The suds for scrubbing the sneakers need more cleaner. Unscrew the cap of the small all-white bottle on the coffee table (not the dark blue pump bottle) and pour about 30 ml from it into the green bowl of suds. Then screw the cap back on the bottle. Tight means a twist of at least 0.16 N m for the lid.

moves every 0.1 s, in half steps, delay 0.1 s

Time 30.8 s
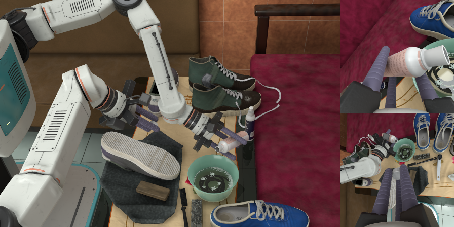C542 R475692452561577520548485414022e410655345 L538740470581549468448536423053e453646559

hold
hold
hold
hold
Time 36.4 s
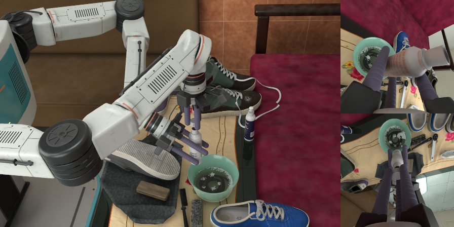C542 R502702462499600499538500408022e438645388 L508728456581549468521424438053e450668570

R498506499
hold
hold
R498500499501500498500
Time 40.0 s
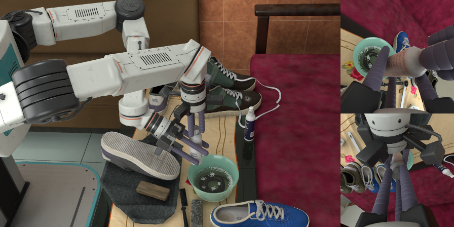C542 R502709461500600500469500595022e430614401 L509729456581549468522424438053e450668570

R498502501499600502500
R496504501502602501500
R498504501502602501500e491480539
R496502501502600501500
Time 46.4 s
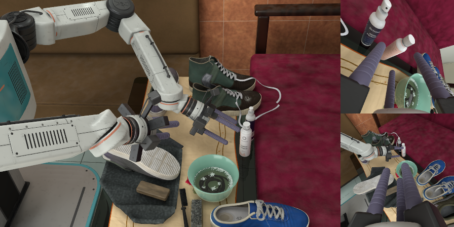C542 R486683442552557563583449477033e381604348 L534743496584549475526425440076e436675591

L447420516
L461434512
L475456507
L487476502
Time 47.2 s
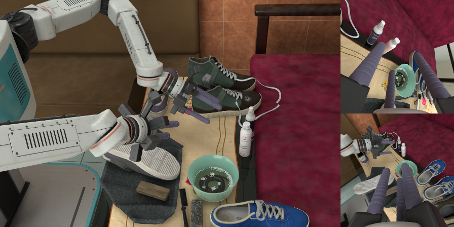C542 R486683442553557563583449477033e381604348 L521724500583549475527425440076e429665602

hold
hold
hold
hold
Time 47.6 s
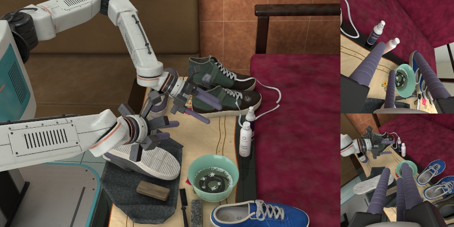C542 R486683442553557563583449477033e381604348 L522724500583549475527425440076e429665602

hold
hold
hold
hold
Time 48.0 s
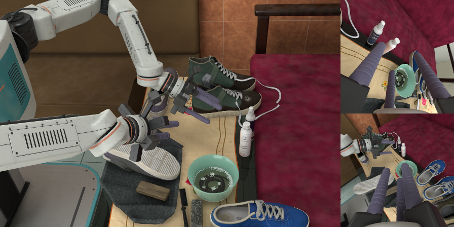C542 R486683442553557563583449477033e381604348 L522724500583549475527425440076e429665602

hold
hold
hold
hold
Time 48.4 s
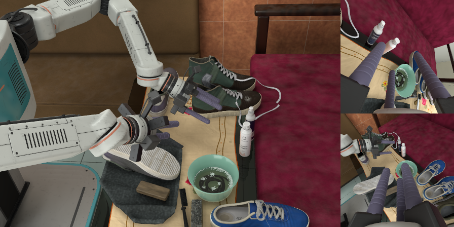C542 R486683442553557563583449477033e381604348 L522724500583549475527425440076e429665602

done
